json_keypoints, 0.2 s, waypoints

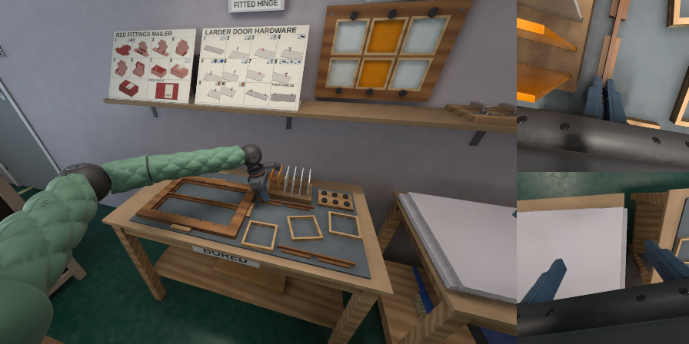R 485 -560 286, 0 0 -100, 0 100 0, 110. L 779 39 37, -4 -31 -95, -99 14 0, 5. Base. Head 6 32. Camera 148 6 570, 84 9 -54, 10 -99 0
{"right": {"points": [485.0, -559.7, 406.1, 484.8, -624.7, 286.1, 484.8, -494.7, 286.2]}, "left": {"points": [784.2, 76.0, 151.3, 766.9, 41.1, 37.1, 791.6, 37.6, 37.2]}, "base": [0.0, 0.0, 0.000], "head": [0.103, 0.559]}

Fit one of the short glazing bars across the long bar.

{"right": {"points": [484.9, -559.9, 406.1, 484.7, -624.8, 286.0, 484.7, -494.8, 286.2]}, "left": {"points": [783.9, 76.4, 168.8, 769.1, 41.0, 54.6, 789.0, 38.2, 54.7]}, "base": [-0.1, -0.1, 0.000]}
